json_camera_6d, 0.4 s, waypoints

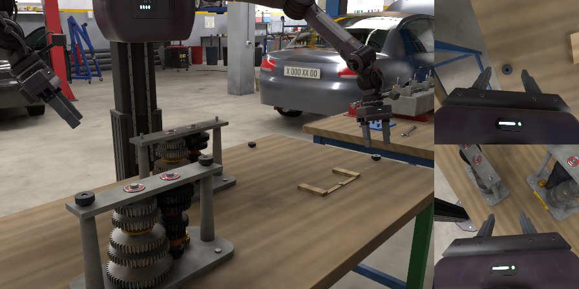R -309 -56 871, 56 74 36, 24 27 -93, 53. L 528 -7 1318, 12 99 2, -93 12 -35, 67. Base. Camera 439, -1 -96 -29
{"right": {"position": [-0.309, -0.056, 0.871], "rotation": [0.792, -0.610, 0.025, 0.240, 0.273, -0.932], "gripper": 0.053}, "left": {"position": [0.528, -0.007, 1.318], "rotation": [0.350, -0.026, -0.937, -0.929, 0.119, -0.350], "gripper": 0.067}, "base": [0.000, 0.000, 0.000]}

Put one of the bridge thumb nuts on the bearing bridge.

{"right": {"position": [-0.309, -0.056, 0.870], "rotation": [0.792, -0.610, 0.025, 0.240, 0.273, -0.932], "gripper": 0.053}, "left": {"position": [0.527, 0.028, 1.325], "rotation": [0.355, -0.026, -0.934, -0.927, 0.120, -0.356], "gripper": 0.045}, "base": [0.000, 0.000, 0.000]}
